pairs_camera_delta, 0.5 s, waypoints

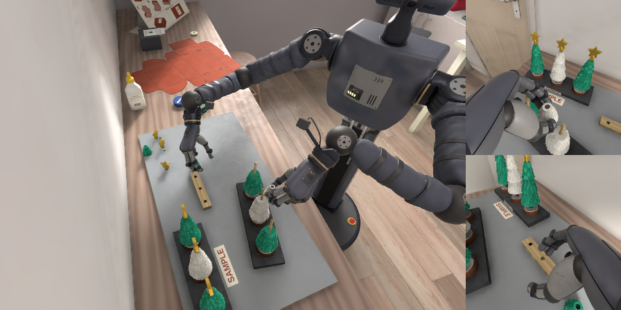R -102 24 996, 48 78 41, -54 63 -56, 55, tips 15 12 124, 24 82 125, 6 82 126, -10 41 66, -21 39 59. L 109 99 759, -54 37 76, 39 -69 61, 22, tips 15 -26 125, 23 -62 125, 6 -64 126, -9 -40 64, -21 -39 58. Base. Camera 883, 1 -66 -75

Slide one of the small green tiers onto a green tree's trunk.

R: position x=-77 y=-40 z=+83 rotation rx=+0.2 ry=+3.1 rz=+3.9 grip=+1 thumb thumb_x=+0 thumb_y=+0 thumb_z=+0 index index_x=+0 index_y=+0 index_z=+0 middle middle_x=+0 middle_y=+0 middle_z=+0 ring ring_x=+0 ring_y=+0 ring_z=+0 little little_x=+0 little_y=+0 little_z=+0 | L: position x=+0 y=+0 z=+0 rotation rx=+0.0 ry=-0.1 rz=+0.1 grip=-15 thumb thumb_x=+0 thumb_y=-4 thumb_z=-1 index index_x=+1 index_y=+2 index_z=+0 middle middle_x=+1 middle_y=+3 middle_z=-1 ring ring_x=+0 ring_y=+0 ring_z=+0 little little_x=+0 little_y=+0 little_z=+1 | base forward=+0 left=+0 turn_left=+0.0
